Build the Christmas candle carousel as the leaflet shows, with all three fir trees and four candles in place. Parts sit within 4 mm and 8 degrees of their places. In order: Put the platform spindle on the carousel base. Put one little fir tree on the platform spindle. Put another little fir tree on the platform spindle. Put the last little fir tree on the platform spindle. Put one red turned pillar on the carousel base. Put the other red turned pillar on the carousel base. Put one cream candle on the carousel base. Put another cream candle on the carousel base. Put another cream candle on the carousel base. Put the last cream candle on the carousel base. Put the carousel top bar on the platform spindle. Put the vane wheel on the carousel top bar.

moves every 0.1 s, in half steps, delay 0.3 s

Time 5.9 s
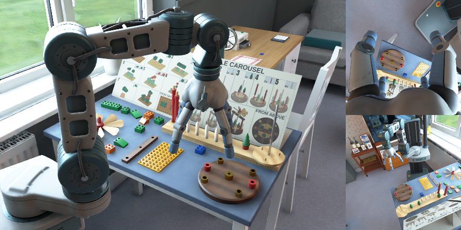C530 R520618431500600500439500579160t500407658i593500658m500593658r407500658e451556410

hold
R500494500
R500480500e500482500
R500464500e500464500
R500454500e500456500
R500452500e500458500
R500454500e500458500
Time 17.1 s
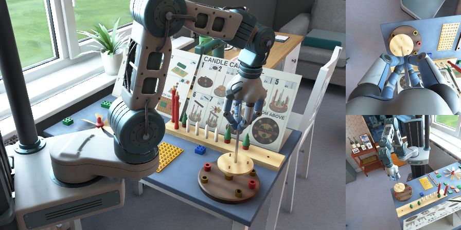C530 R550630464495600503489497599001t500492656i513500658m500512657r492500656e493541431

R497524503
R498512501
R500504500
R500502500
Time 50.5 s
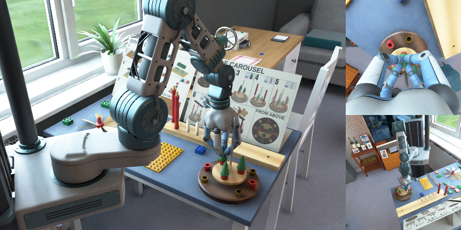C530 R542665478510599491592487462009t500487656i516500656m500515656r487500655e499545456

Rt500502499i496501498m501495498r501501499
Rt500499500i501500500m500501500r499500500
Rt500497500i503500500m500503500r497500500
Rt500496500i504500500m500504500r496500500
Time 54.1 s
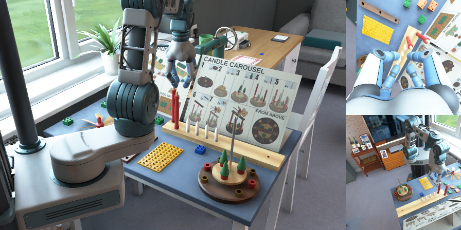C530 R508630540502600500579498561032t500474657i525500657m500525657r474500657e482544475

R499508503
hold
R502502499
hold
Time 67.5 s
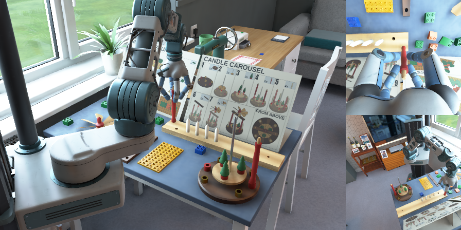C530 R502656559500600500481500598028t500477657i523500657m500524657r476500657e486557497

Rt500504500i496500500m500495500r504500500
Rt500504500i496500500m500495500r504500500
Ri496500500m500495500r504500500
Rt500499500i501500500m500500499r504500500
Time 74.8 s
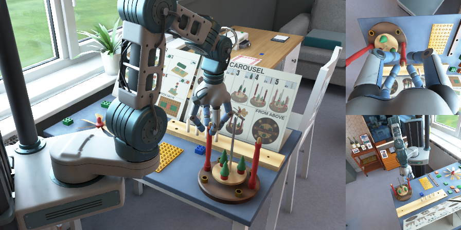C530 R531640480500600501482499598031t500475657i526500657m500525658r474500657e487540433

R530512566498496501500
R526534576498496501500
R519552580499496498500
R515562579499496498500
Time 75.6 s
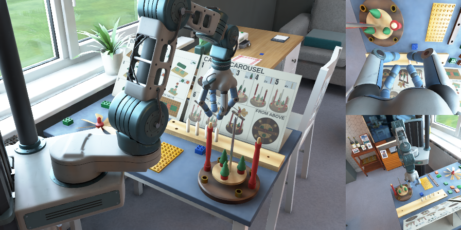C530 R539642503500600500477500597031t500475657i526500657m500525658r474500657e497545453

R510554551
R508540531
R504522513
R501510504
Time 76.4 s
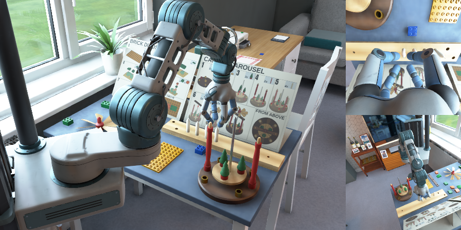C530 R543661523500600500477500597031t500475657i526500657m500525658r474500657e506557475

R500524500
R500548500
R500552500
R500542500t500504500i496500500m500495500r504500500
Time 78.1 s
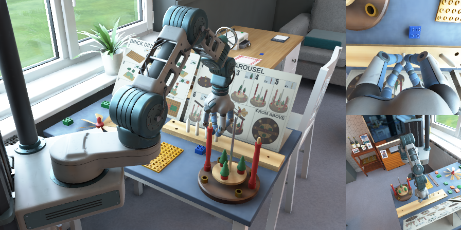C530 R543673523500600500476500597012t500483658i516500658m500515658r485500658e509562479

Ri471500481
R500496500r526500482
R500478500
R497458499
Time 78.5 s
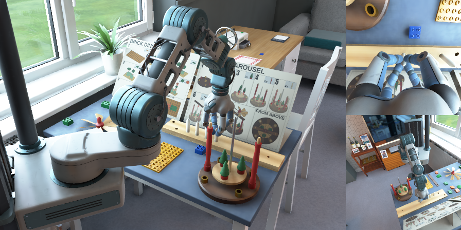C530 R543673523500600500476500597007t500486657i515500657m500512657r488500656e509562479

R488444489
R474438477
R456436461t500520488i470500480m500469479r528500481
R444436451498498501500t500521487i468500478m500468477r529500479
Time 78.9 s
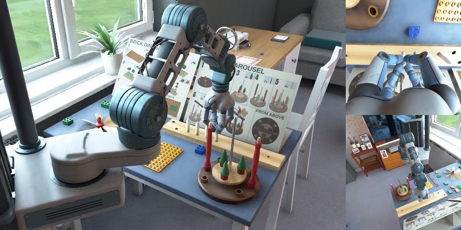C530 R543668523500600501476500597007t500486657i514500657m500512657r488500656e508559477

R443440439498496501500t500524485i465500474m500464473r532500475
R447446427499494503500t500526482i462500470m500461469r536500471
R451450419499494503500r535500472
R456454415498492501500t500526483
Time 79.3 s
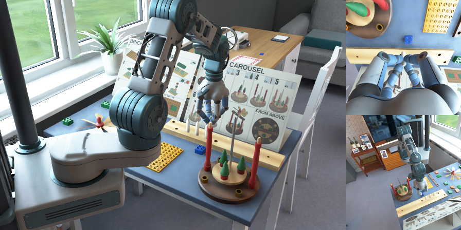C530 R534655516501600501476500597007t500486657i514500657m500512657r488500656e500549466

R459458412498492501500
R464462408499492503500e460486400
R471470404499490503500
R482478403499490503500
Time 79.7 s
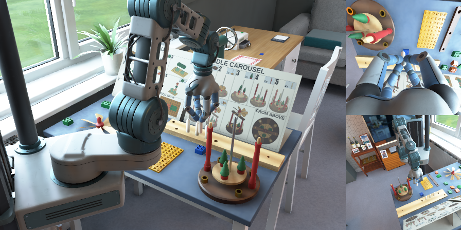C530 R524644499501600501471500596006t500486656i514500657m500512657r488500656e489542447

R499496418499492503500
R517514434498494501500
R534540449
R544562461498498501500
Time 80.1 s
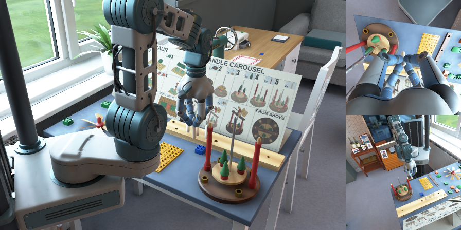C530 R518637479501600501465499594006t500486656i514500657m500512657r488500656e480539426

R538582473
R526590483
R513576489
R505554496
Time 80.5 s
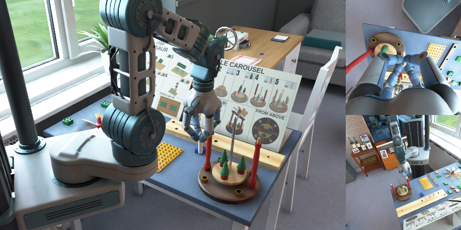C530 R524645467500600500462500593006t500486656i514500657m500512657r488500656e482540425

R502530499
R500516500
hold
R500502500r534500474
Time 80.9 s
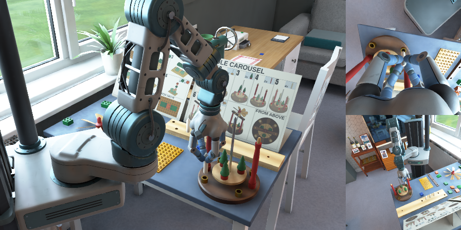C530 R527661465500600500462500593006t500486656i514500657m500512657r488500656e492542433

hold
hold
R498502501501500502500
R498506501499500504500
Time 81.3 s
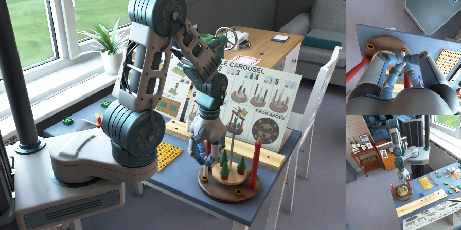C530 R527663465500600500462500593006t500486656i514500657m500512657r488500656e493542434

R500508500499500504500
R500510500
R499510498
R497510499
R500510500
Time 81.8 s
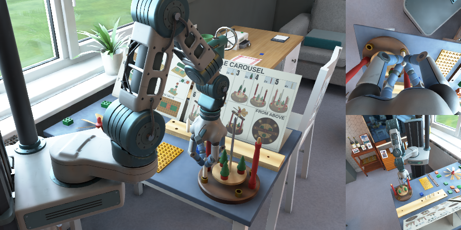C530 R527664465498600499462500593006t500486656i514500657m500512657r488500656e494543435

R500512500
R500512500m499461468
R500510500
R500508500
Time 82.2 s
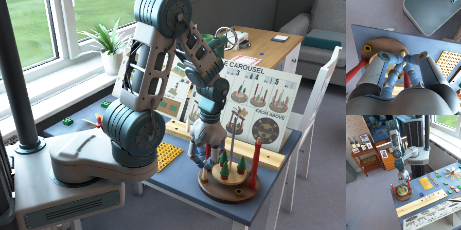C530 R527666465498600500462499593006t500486656i514500657m500512657r488500656e496544436

R500506500
Rt500514492i479500487m499478486r519500489
Rt500499500i500500501m500501500r500500501
Rt500498500i502500500m500502500r498500500
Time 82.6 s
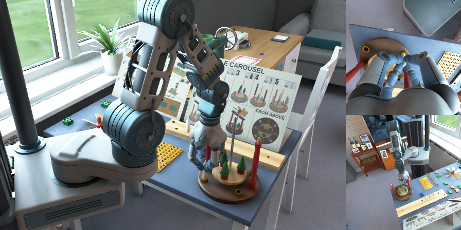C530 R527669465498600500462499593006t500486656i514500657m500512657r488500656e497545438

Rt500496500i504500500m500504500r496500500
Rr497500499
hold
Rm500503500r498500500
Ri501500500m500503500r497500500
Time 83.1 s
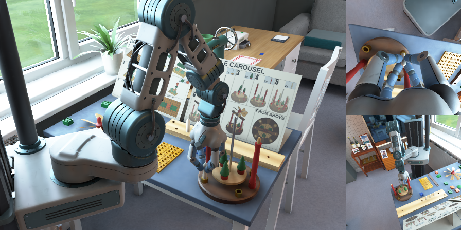C530 R527669465498600500462499593012t500483657i517500657m500515657r485500657e497545438

Rt500499501r497500501
Ri501500500
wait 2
R500470500t500497500i503500500m500503500r497500500
R498436501
R485414505500502500500
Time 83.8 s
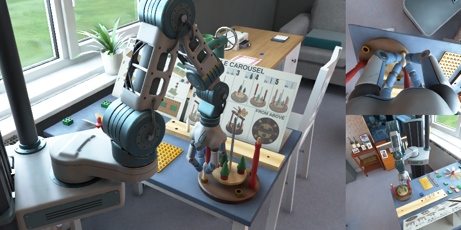C530 R527669465498600500462499593020t500481658i520500657m500519657r481500657e498545438

R472408511500504500500
R459408517500506500500
R453416523500506500500
R460434540498506501500
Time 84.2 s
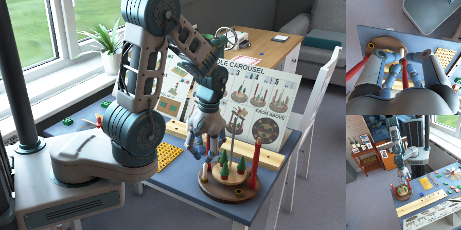C530 R525655465498600500463499593025t500478658i522500657m500522657r478500657e489541431

R475454559499506503500
R491478583501508502500
R504498599500508500500
R515516606
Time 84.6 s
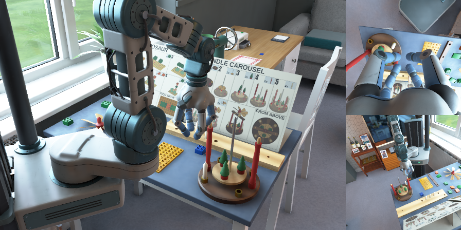C530 R517639472499600500468500595025t500478658i522500657m500522657r478500657e478539422

R523526606500504500500
R528532600502504499500
R532538599501504497500
R537544595501504497500
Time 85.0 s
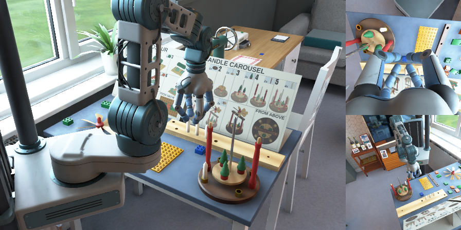C530 R518639493499600499472500596025t500478658i522500657m500522657r478500657e484540437

R541550590e545540588
R545556580501502497500
R544560572501504497500
R533554557
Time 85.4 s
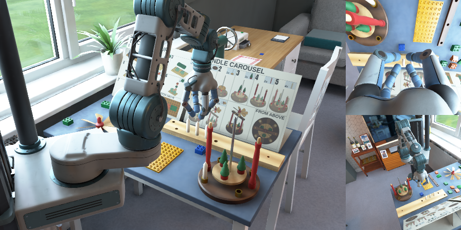C530 R525648514499600499475501597025t500478658i522500657m500522657r478500657e493544459

R522542535
R512524513
R505510503
hold
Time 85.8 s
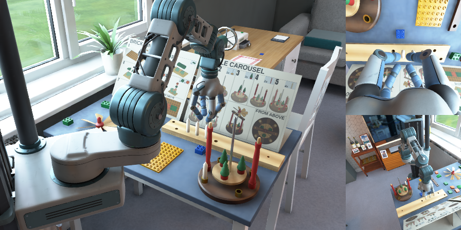C530 R533660528499600499476501597025t500478658i522500657m500522657r478500657e501554476

R500500500502500499500
hold
hold
R500524500
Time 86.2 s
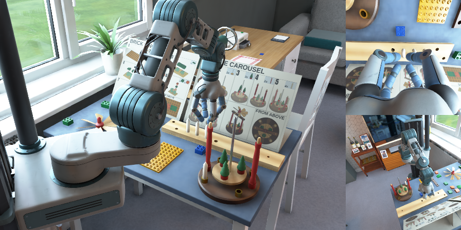C530 R534662529500600500476500597025t500478658i522500657m500522657r478500657e503557478

R500546500
R500552500
R500542500t500505500i496500500m500496500r504500500
R499526498
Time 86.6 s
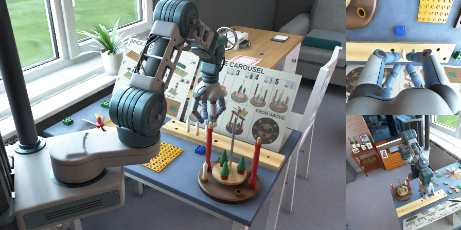C530 R534665529500600500476500597025t500478658i522500657m500522657r478500657e503557479

Rt500505500i496500500m500496500r504500500
R499502498t500505500i495500500m500496500r504500500
R500500500t500505500m500496500r504500500
Rt500505500i495500500m500496500r504500500
